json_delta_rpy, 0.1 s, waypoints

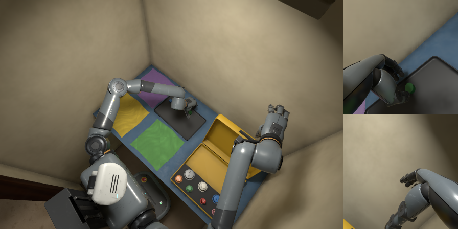R 648 -205 565, 44 16 -88, 83 29 47, 96, tips 17 -13 122, 29 106 123, 6 107 125, -18 107 121. L 661 176 58, 0 0 -100, -100 -6 0, 38, tips 17 -20 123, 26 -74 124, 6 -74 125, -13 -41 66. Camera 189 -209 1261, 27 33 -91, 77 -63 0

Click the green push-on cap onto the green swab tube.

{"right": {"position": {"x": 0.0, "y": -1.1, "z": -0.2}, "thumb": {"thumb_x": 0.0, "thumb_y": 0.1, "thumb_z": 0.0}, "index": {"index_x": 0.0, "index_y": -0.1, "index_z": 0.0}, "middle": {"middle_x": 0.0, "middle_y": -0.1, "middle_z": 0.0}, "ring": {"ring_x": 0.0, "ring_y": -0.1, "ring_z": 0.0}}, "left": {"position": {"x": 0.0, "y": 0.0, "z": -8.0}, "rotation": {"roll": 0.0, "pitch": 0.4, "yaw": -0.6}, "grip": 0.35, "thumb": {"thumb_x": 0.0, "thumb_y": -1.0, "thumb_z": 0.0}, "index": {"index_x": 0.0, "index_y": 0.0, "index_z": 1.0}, "middle": {"middle_x": 0.0, "middle_y": 1.0, "middle_z": 0.0}, "ring": {"ring_x": 0.0, "ring_y": 1.0, "ring_z": 0.0}}}
